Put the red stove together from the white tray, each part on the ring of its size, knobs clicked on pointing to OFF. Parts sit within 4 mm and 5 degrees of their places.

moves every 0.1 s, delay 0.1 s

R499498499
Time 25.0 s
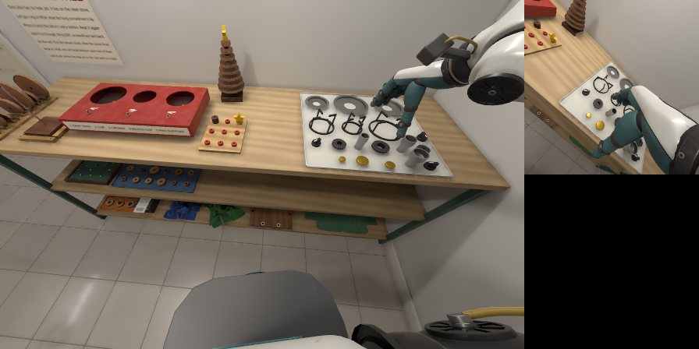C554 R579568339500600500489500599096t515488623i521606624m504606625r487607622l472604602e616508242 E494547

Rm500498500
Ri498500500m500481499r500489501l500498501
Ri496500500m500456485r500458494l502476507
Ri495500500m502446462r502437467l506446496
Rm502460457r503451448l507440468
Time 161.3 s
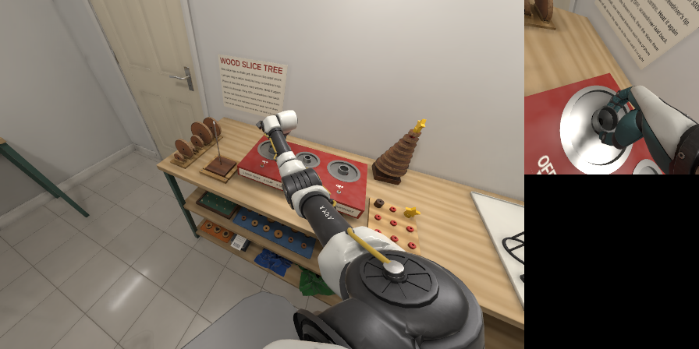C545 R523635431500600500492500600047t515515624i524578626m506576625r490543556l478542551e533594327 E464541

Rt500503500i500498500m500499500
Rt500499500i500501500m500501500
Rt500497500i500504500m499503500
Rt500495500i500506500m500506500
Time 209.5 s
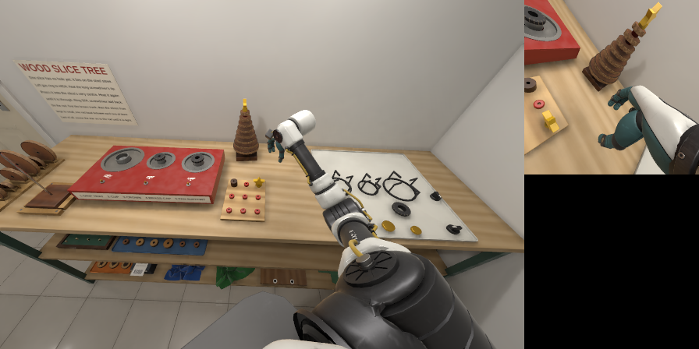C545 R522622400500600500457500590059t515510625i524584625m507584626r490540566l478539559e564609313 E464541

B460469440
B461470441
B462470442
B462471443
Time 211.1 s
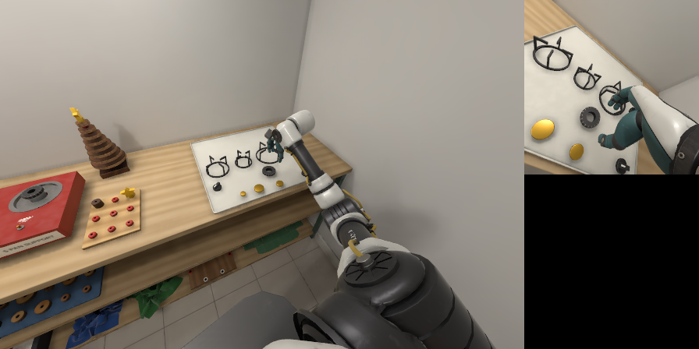C545 R521622400500600501457499590059t515510625i524584625m507584626r490540566l478539559e562609313 E464541

hold
hold
hold
hold
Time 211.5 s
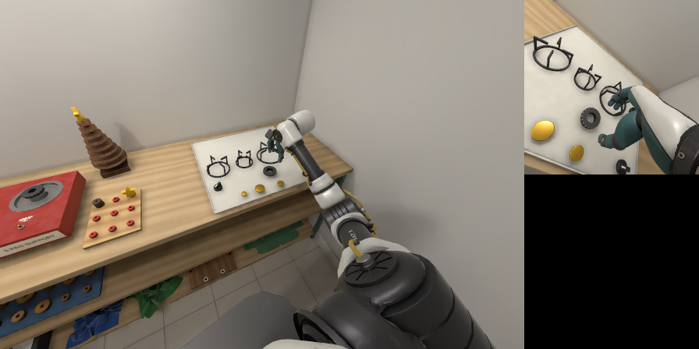C545 R521622400500600500457500590059t515510625i524584625m507584626r490540566l478539559e563609313 E464541

hold
R492512507500499500500t500494500i500506500m500506500
R486528514500498500500t500490500i500510500m500510500
R485545514
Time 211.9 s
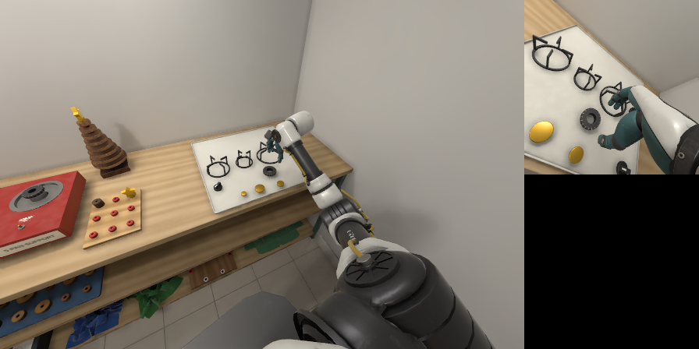C545 R520625402500600500456500590066t515507625i524587626m507587626r490540566l478539559e562610314 E464541

R491552509
R497549502
R500540499
R500527498
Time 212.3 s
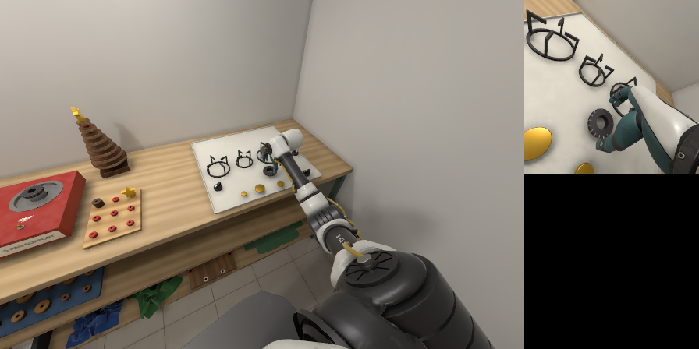C545 R517642405500600500455500589079t515500625i524593625m507594626r490540566l478539559e554615311 E464541

R500518498
R499508499
hold
R500498499
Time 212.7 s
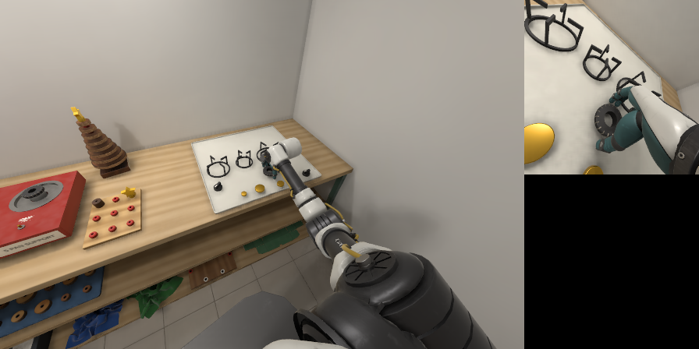C545 R517651405500600500455500589079t515500625i524593625m507594626r490540566l478539559e553617309 E464541

hold
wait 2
Rt500504500i500495500m500495500
hold
Rt500504500i500495500m500495500
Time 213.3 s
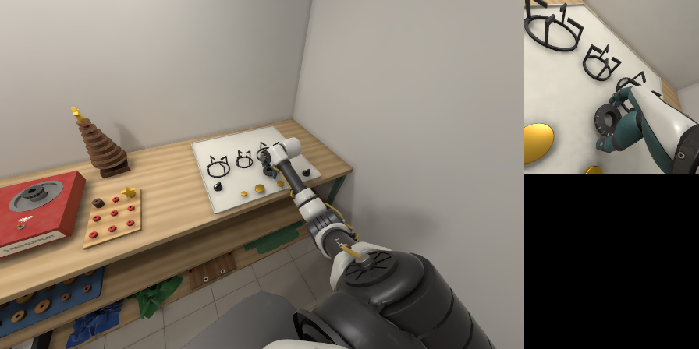C545 R517651405500600500455500589075t515502625i524591625m507591626r490540566l478539559e553617309 E464541

Rt500504500i500495500m500495500
Rt500504500i500495500m500495500
Rt500504500i500495500m500495500
Rt500504500i499500500m500495500
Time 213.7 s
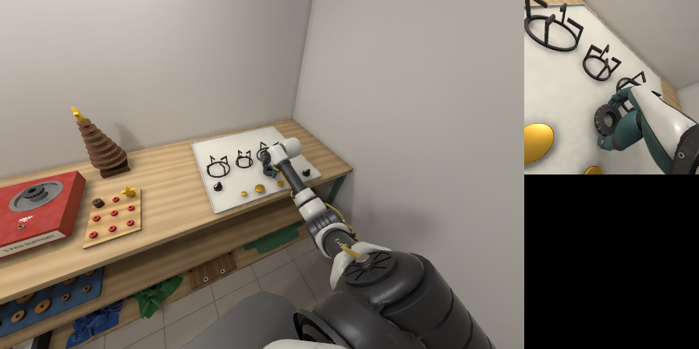C545 R517651405500600500455500589064t515506624i524585625m506585626r490540566l478539559e553617309 E464541

Rt500504500i500501500m500500499
Rt500503500i500498500m500498499r500500499
Rt500509500i500494500m500495499r500500498l501500498
Rt501514500i499492500m500492499r500500497
Rt501514499m500492499r500500497l501501497
Rt501514499i499492500m500491499r500500497
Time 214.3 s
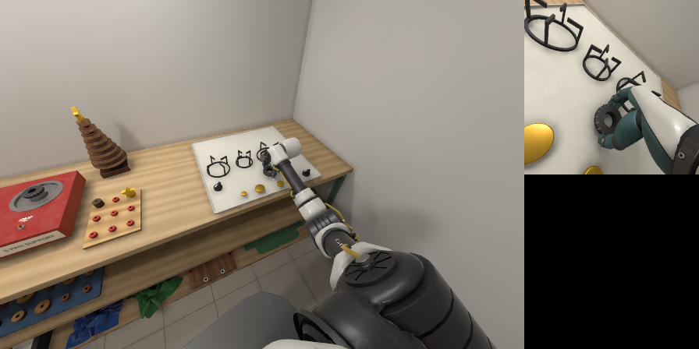C545 R517651405500600500455500589060t515509625i524584626m506584625r491540564l479539558e553617309 E464541

Rr500500497l501500498
R500496498r500500497l500500498
R500489499t501515499r500500497l500500498
R500478499
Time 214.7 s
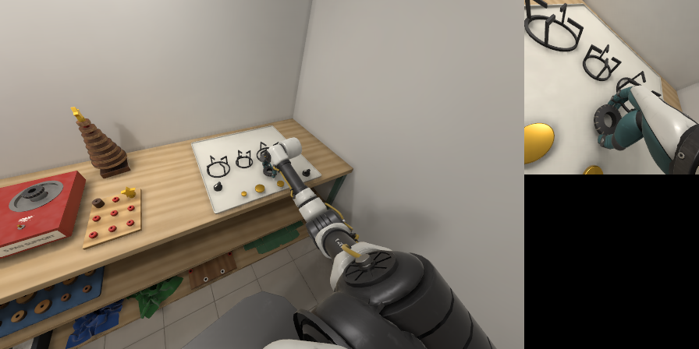C545 R517650405500600500455500589060t515509625i524583626m506583625r491540561l479540555e553617309 E464541

R499461499r499501497l500501498
R498449499
R493443499500502500500
R486445499500505500500t500515499r500501499l500501498
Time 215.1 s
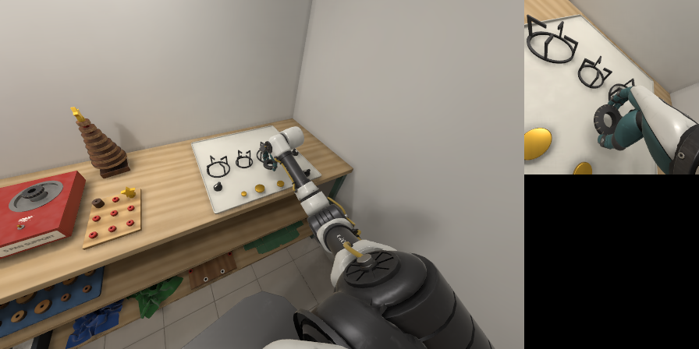C545 R517639405500600500455499589060t515509625i524583626m506583625r490540558l479541552e554615311 E464541

R470456500500508500500
R457468501500509500500
R446482501499510500500i500493499r500502499
R443490500500511499500
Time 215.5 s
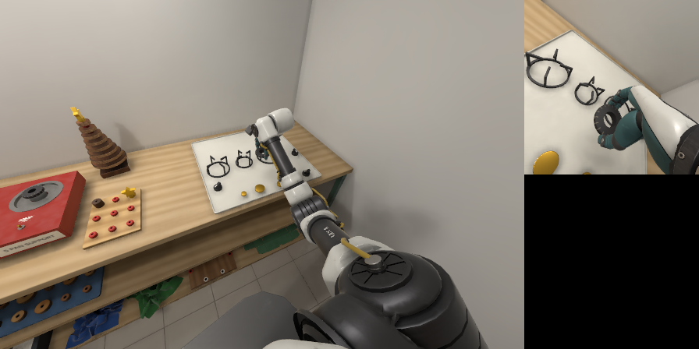C545 R505622405500600500464500593060t515509625i524583626m506583625r490541557l478542551e541611316 E464541

R442495500500512499500
R443497500500512500500
R444497501500511500500
R443498500501510500500
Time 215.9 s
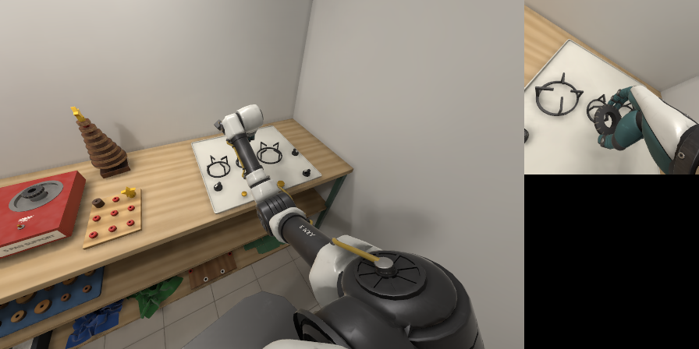C545 R484621406500600499479501598060t515509625i524583625m507583625r490543556l478542551e517607315 E464541

R447497500501508500500
R454497500501506500500
R472497500
hold
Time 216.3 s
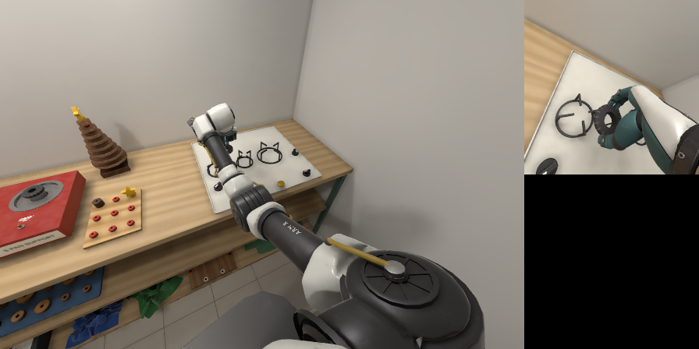C545 R465621407500600500489500599060t515509625i524583625m507583625r490543556l478542551e501599313 E464541

R499498498
R501497498
hold
B501501500
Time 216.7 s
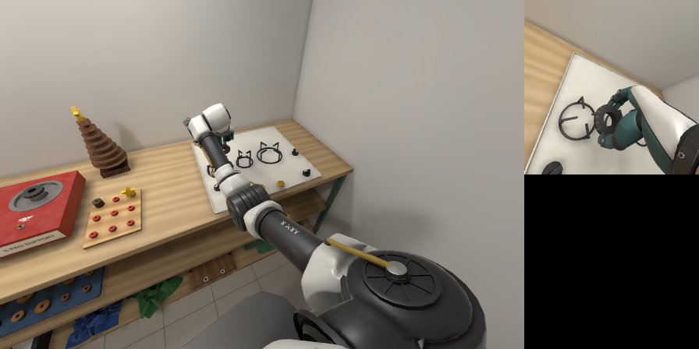C545 R463621407500600500490500599060t515509625i524583625m507583625r490543556l478542551e499597313 E464541

B502505501
B504511503
B507517505
B510523507
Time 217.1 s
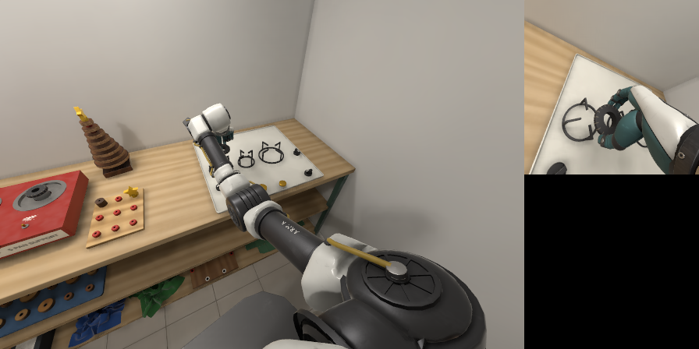C545 R463621406500600500489500599060t515509625i524583625m507583625r490543556l478542551e498597313 E464541

B513529509
B515535510
B516539511
B518544512
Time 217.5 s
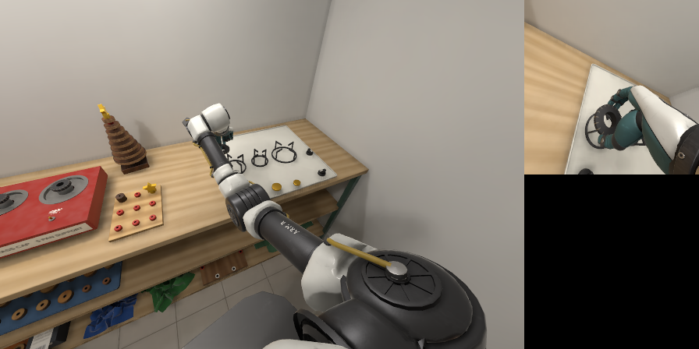C545 R463621406500600500489500599060t515509625i524583625m507583625r490543556l478542551e500597313 E464541

B520549514
B522553515
B524558517
B525560518
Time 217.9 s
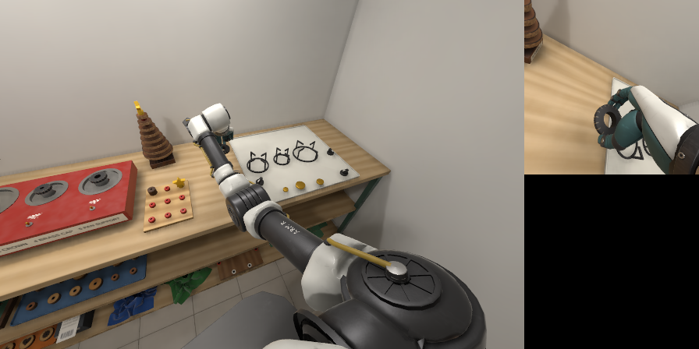C545 R463621406500600500489500599060t515509625i524583625m507583625r490543556l478542551e501597313 E464541

Rt502515499i499493500m500493499 B526564519
B527566519
B527567519
B528569520
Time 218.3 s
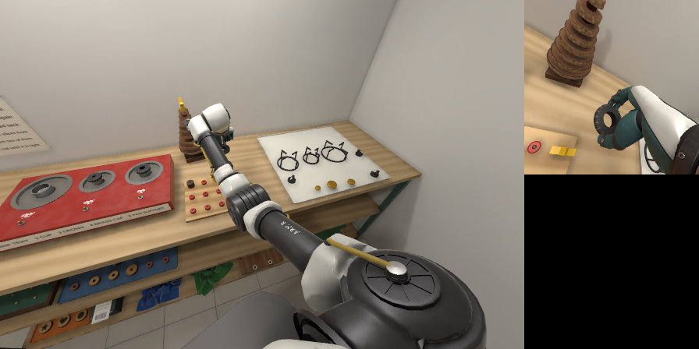C545 R463621406500600500489500599060t516509625i524583626m507583625r490543556l478542551e503597314 E464541

B528570520
B529571520
B529571520
B529571520
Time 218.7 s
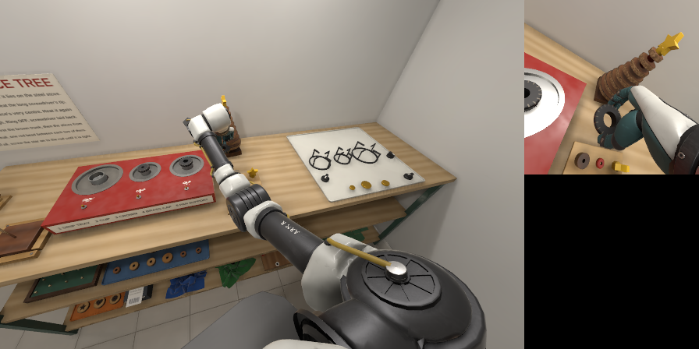C545 R463621406500600500489500599060t516509625i524583626m507583625r490543556l478542551e503597314 E464541

B528570520
B528568520
Rt500515499 B527566519
B526562518
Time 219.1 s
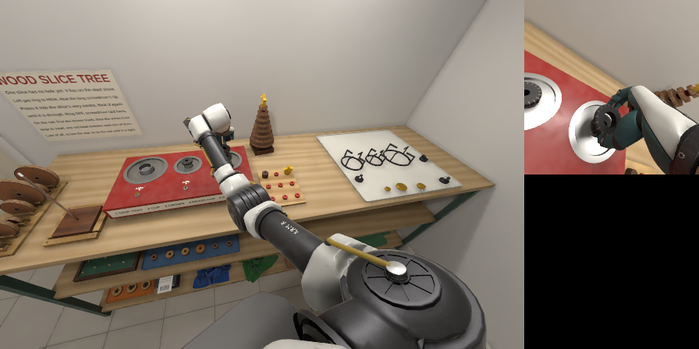C545 R463621406500600500489500599060t516509625i524583626m507583625r490543556l478542551e499598313 E464541

B524560517
B523556516
B521552515
B520549514
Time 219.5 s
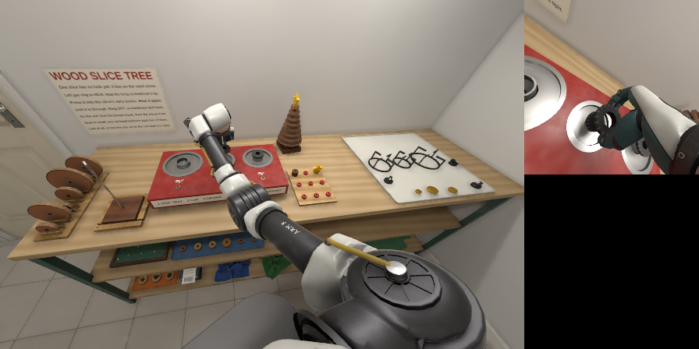C545 R464621407500600500489500599060t516509625i524583626m507583625r490543556l478542551e503598314 E464541

B518543512
B516538511
B514532510
B511527508
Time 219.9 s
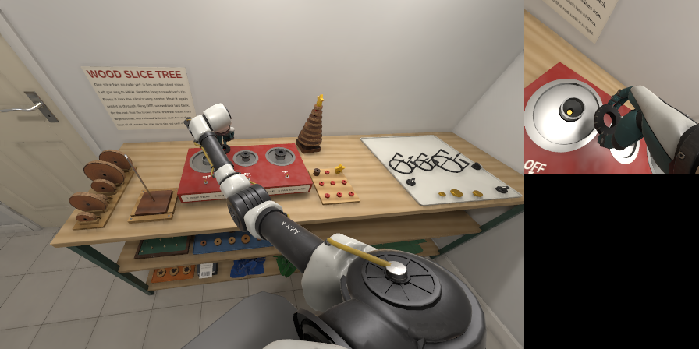C545 R464621407500600500489500599060t516509625i524583626m507583625r490543556l478542551e502598314 E464541

B509522506
B507516504
B504510503
hold
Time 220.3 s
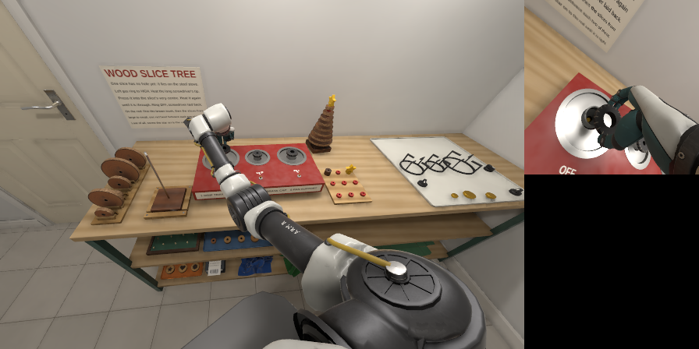C545 R464621407500600500489500599060t516509625i524583626m507583625r490543556l478542551e500598314 E464541

hold
Rt499515499
hold
hold
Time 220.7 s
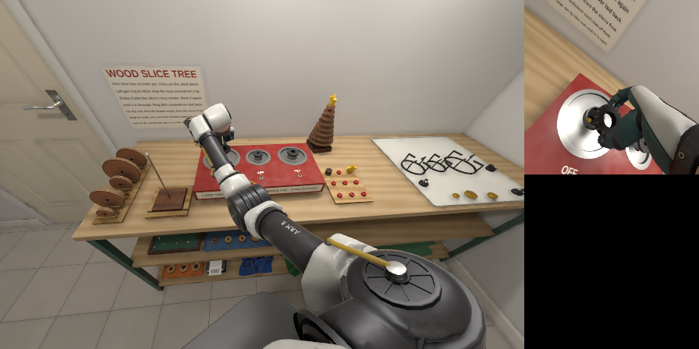C545 R464621407500600500489500599060t515509625i524583626m507583626r490543556l478542551e498598313 E464541

hold
hold
hold
hold
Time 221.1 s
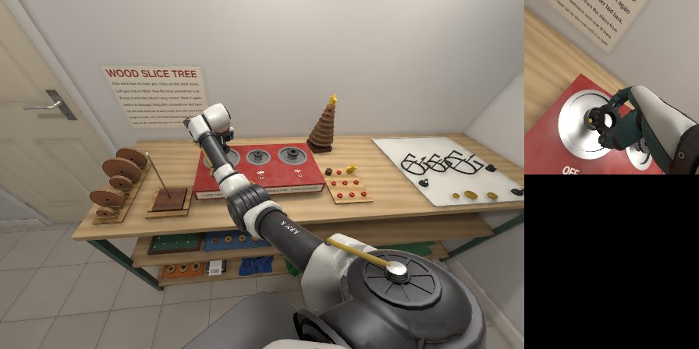C545 R463621406500600500489500599060t514509625i524583626m507584626r490543556l478542551e499597313 E464541

R495507503
R490516507
R490522507t502514499
R494519504
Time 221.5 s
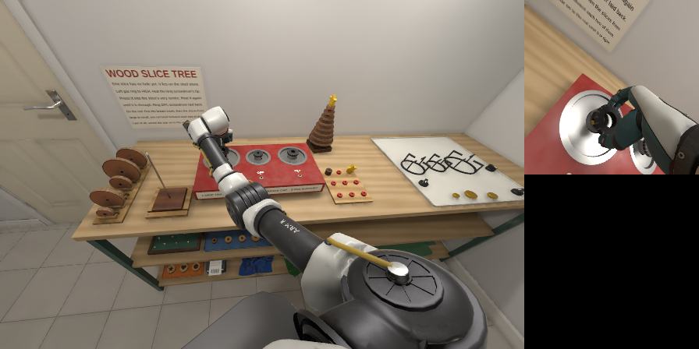C545 R461626408500600500489500599060t514509625i524583626m507584626r490543556l478542551e498596314 E464541

R498514500
R500509498
R501504498
hold
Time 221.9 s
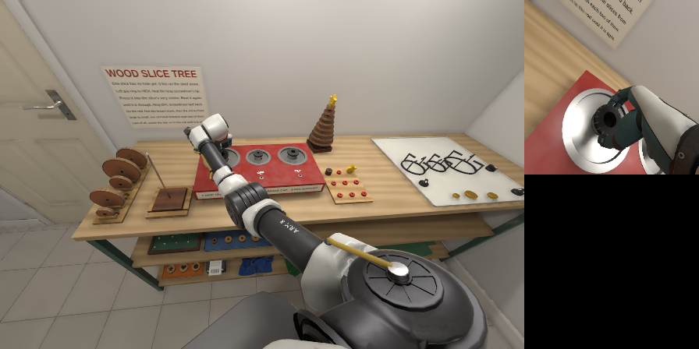C545 R460631409500600500489500599060t515509625i524583626m507583626r490543556l478542551e498596313 E464541

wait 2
R500499498t500507500i499496500m500496500
Rt500501500i500500501m500499500
Rt500498500i500502500m500502500
Rt500496500i500504500m500504500
Rt500491500i500510499m500511500r500499502l500499501
Rt500493500m500509500r500497503l501498505
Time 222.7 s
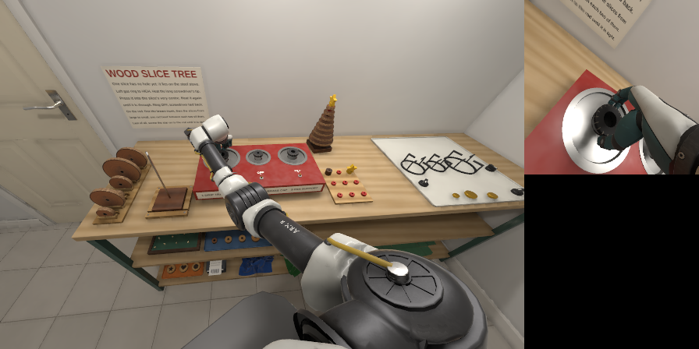C545 R460632409500600500489500599067t515505625i524587626m507587626r490543556l478542551e498596313 E464541

Rt500496500i500505500r500498506l500499504
Ri500501500m500501500r500499504l501498504
R500493499l500499504
R500484499r500500502l501499504
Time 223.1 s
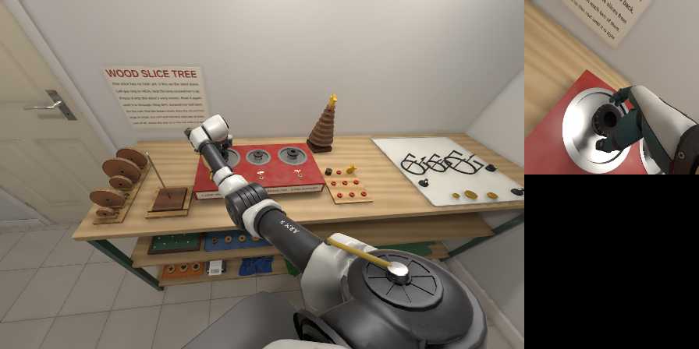C545 R460632409500600500489500599080t515499625i524594626m507594626r490540562l479539556e498596313 E464541

R505474499500502500500r500500502
R514467500500505500500r500500502
R527470501500508500500r500500502
R539480503500510500500r500500502
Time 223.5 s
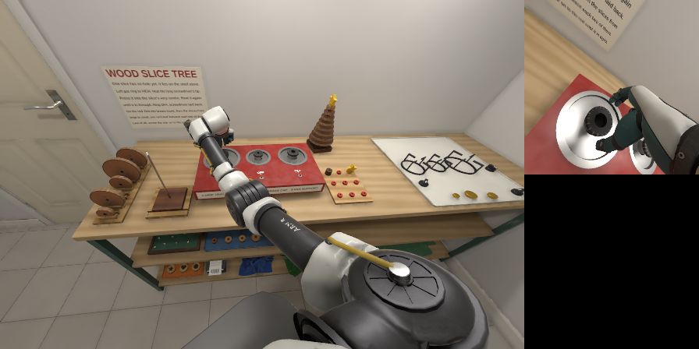C545 R463623410500600500493500600080t515499625i524594625m507594626r490540564l479539559e498595314 E464541

R545492503500510500500
R544497503500509500500
R532498502500506500500
R516497500
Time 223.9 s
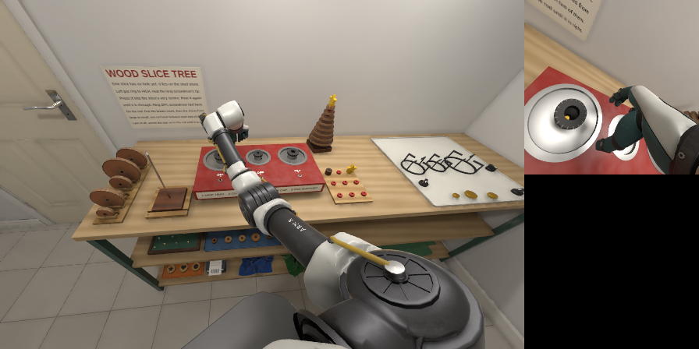C545 R478620411500600500504500600080t515499625i524594625m507594626r490540565l479539559e505599316 E464541

R504498498500501499500
hold
hold
hold
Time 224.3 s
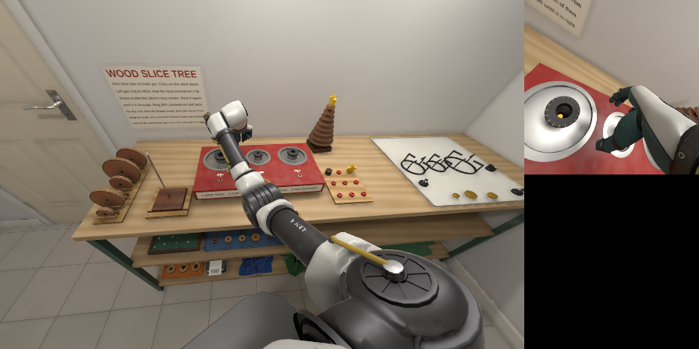C545 R482620412500600500507500600080t515499625i524594625m507594626r490540565l479539559e507600317 E464541

B500497497
B499491490
B498485483
B498478476
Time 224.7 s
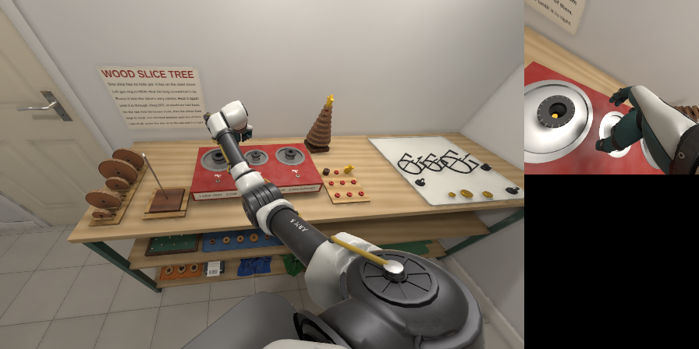C545 R482620412501600500507500600080t515499625i524594625m507594626r490540565l479539559e507600317 E464541

B497472469
B496467462
B495462456
B495457451
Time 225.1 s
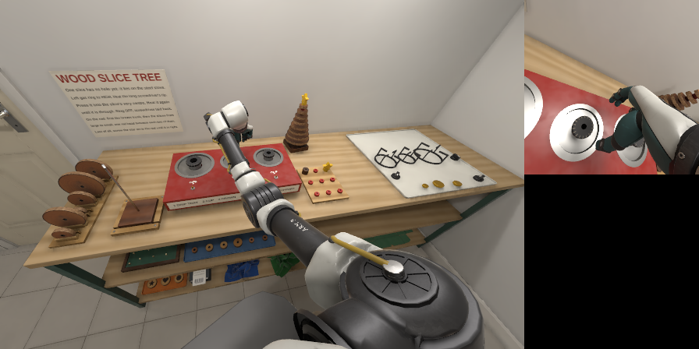C545 R482620412500600500507500600080t515499625i524594625m507594626r490540565l479539559e505600316 E464541

B494453447
B493450443
B492447439
B492444436
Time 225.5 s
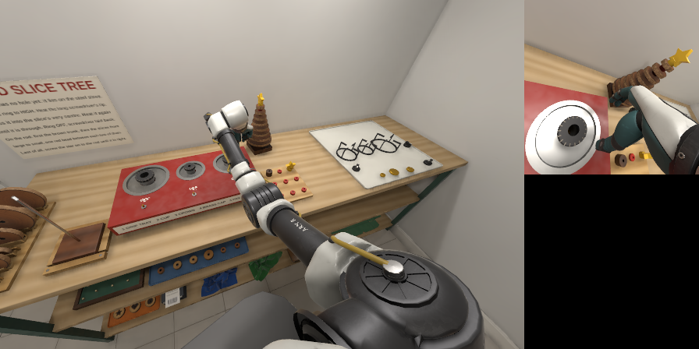C545 R482620412500600500507500600080t515499625i524594625m507594626r490540565l479539559e503600315 E464541

B492442435
B492442435
B491442434
B491442433
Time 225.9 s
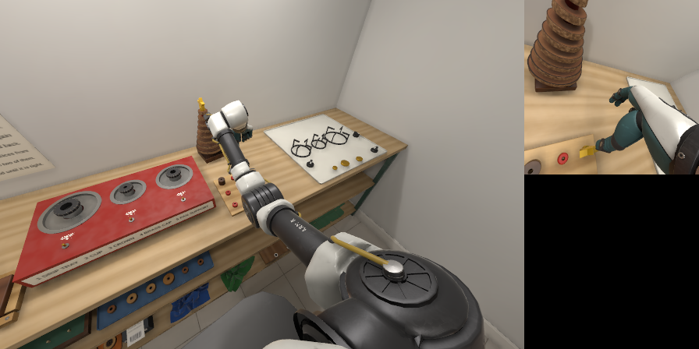C545 R482620411500600500507500600080t515499625i524594625m507594626r490540565l479539559e502600315 E464541

B492444436
B492446437
B493448440
B493451444
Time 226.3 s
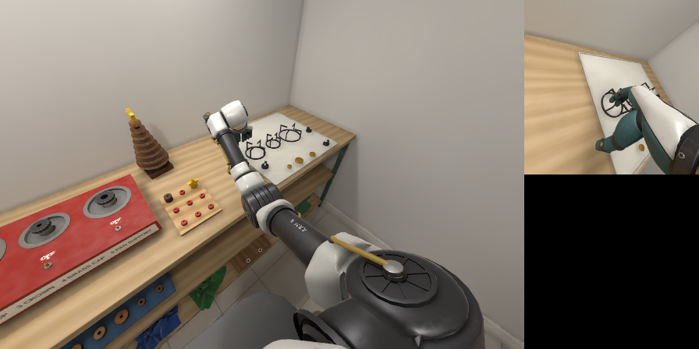C545 R482620411500600500507500600080t515499625i524594625m507594626r490540565l479539559e503600315 E464541

B494455449
B495461455
B496465461
B497470467
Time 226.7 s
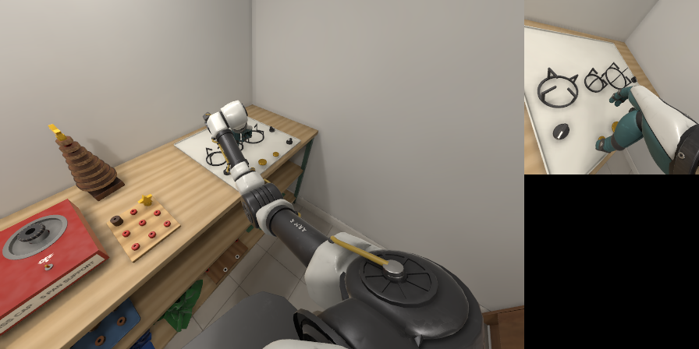C545 R481620411500600500507500600080t515499625i524594625m507594626r490540565l479539559e503600315 E464541

B497476473
B498482479
B499489487
hold
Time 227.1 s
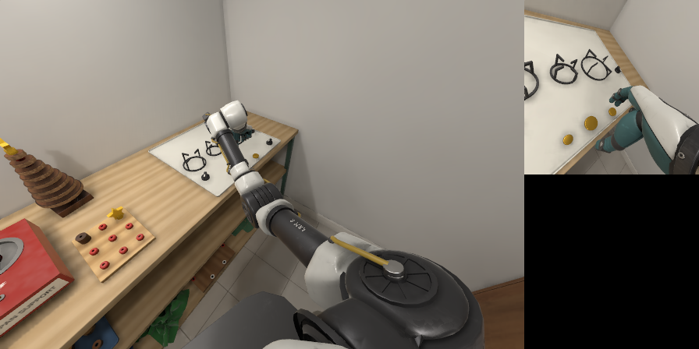C545 R481620411500600500507500600080t515499625i524594625m507594626r490540565l479539559e506600316 E464541

hold
hold
hold
hold
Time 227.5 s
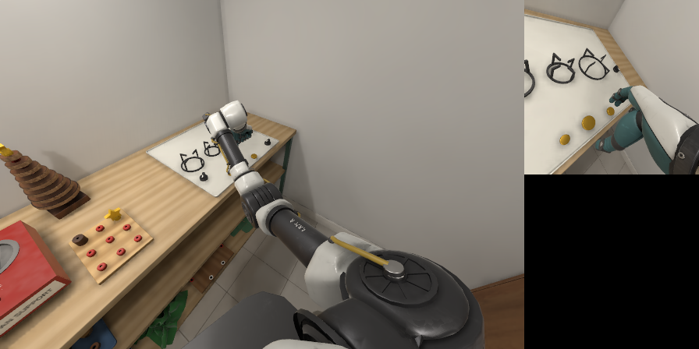C545 R481620412500600500507500600080t515499625i524594625m507594626r490540565l479539559e507600317 E464541

R501517502t500504500i500496500m500496500
R499535504t500511500i500489500m500489500
R498552506500499500500
R498553507t500503500i500499500m500499499
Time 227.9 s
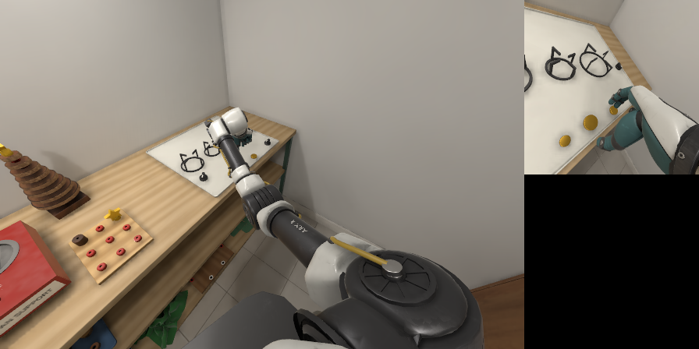C545 R481629413500600500507500600065t515506625i524586626m507587626r490540565l479539559e507601316 E464541

R499549504t500501500i500498500m500498500
R500540501t500501500m500497500
R500528499t500508500i499494500m499493500r500500498l500501499
R500518498t500501500i500499500m500499500r500500501l500500501
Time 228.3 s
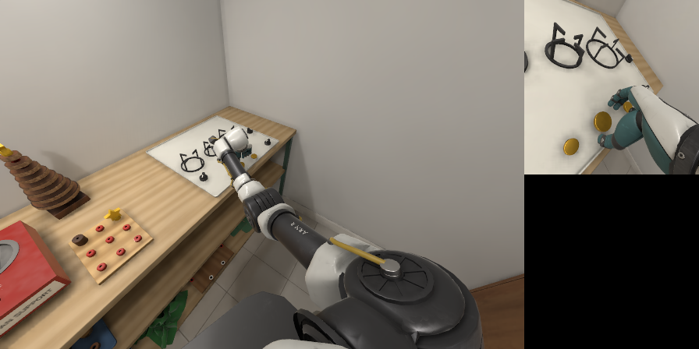C545 R481647415500600500506500600059t515509625i524583626m507583626r490540565l479539559e508603315 E464541

R500508498t500507499i500497499m500497499r500500499l500500499
Rt500498500i500502500m500502500r500500501l500500501
hold
hold
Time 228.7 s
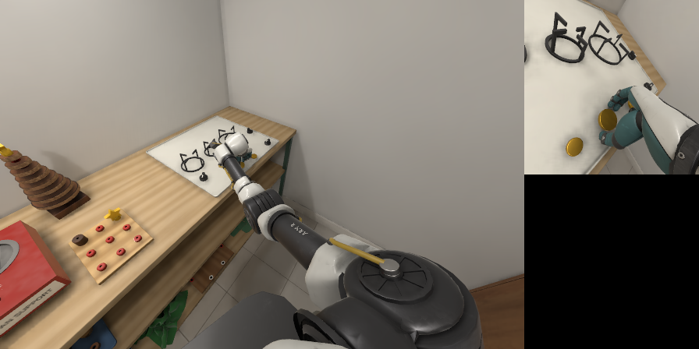C545 R481651415500600500506500600053t515513625i524581625m506581625r490540565l479539559e508603315 E464541

hold
Rt500504500i500495500m500495500
hold
Rt500504500i500495500m500495500
Rt500504500i500495500m500495500
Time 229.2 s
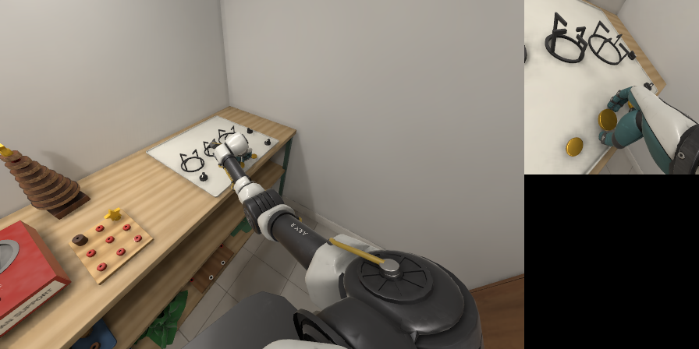C545 R481651415500600500506500600049t515514625i524578626m506578625r490540566l479539560e508603315 E464541

Rt500504500i500495500m500495500
Rt500504500i500494500m500495500
Rt500505500i500494500m500495500
Rt500500499i500499500m500495500
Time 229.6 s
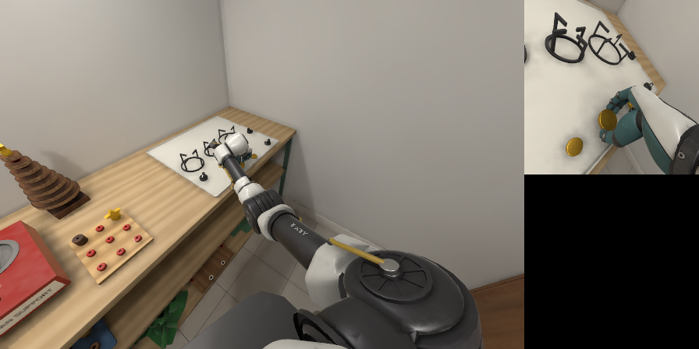C545 R481651415500600500506500600040t515518625i524573626m506573626r490540566l479539560e508603315 E464541

Rt500503499i500498499m500499499
Rt500509499i500496499m500498499r500500499l500500499
Rt500513498i499495499m500497498r500500497l501500497
Rm500496499
Rt501512498i499494499m500495499r500500497l501500497
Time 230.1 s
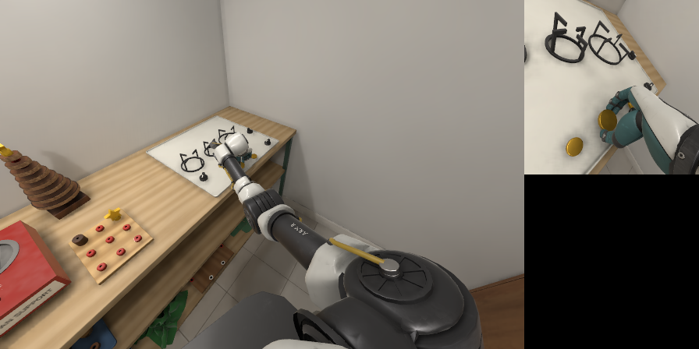C545 R481651415500600500506500600038t515519624i524572625m506572625r490540564l479539558e508603315 E464541

Rr500500497l500500497
R500496499i500493499
R500488499r500500497l500501498
R500476499i499493499m500494498l500501498
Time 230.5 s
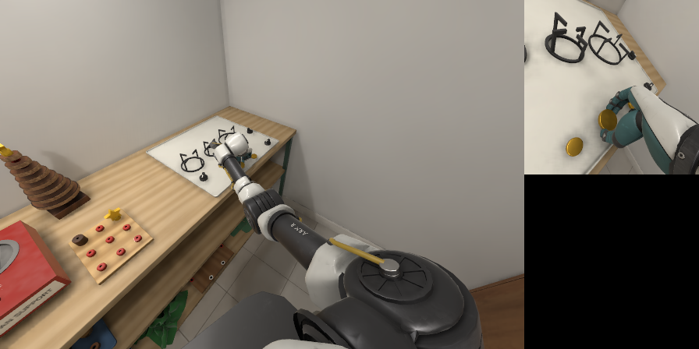C545 R481651415500600500506500600038t515519624i524572625m506572625r491540561l479539555e508603315 E464541

R500459499500499500500r499501497l500501498
R499447498500498500500t502512498l500501498
R494440495500494500500
R486443489500489500500r500501499l500501499
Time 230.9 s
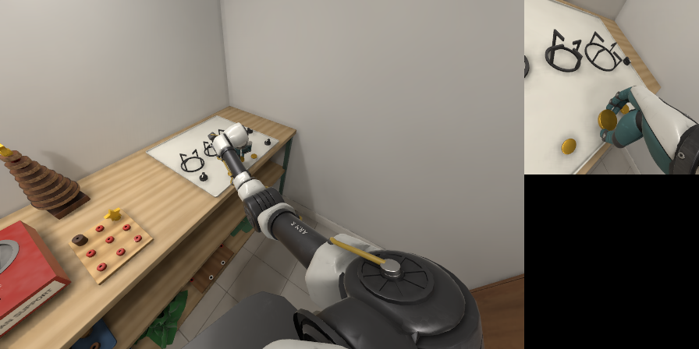C545 R481641415500600500506500600038t515519624i524572626m506571625r490541558l479540553e508602315 E464541

R473453481500484500500
R462466474500481500500
R454480469500480500500r500501499
R452490468500481500500
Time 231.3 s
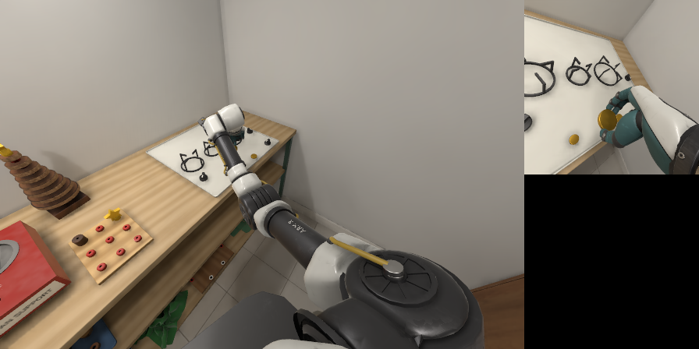C545 R472621409500600500487500599038t516519624i524572626m506571625r490542557l478542551e504600315 E464541

R454496469499484500500
R460497473499488500500
R475497482
R489498491
